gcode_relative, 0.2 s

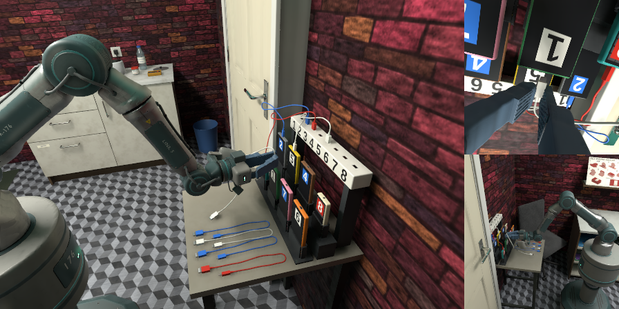R 805 41 926, 98 18 -1, -18 98 1, 10. Base. Camera 559 -602 1360, 15 84 -52, 97 -22 -6

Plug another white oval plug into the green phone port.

G91 G1 X0.0 Y0.0 Z0.0 A0.0 B0.0 C0.0 S0.0
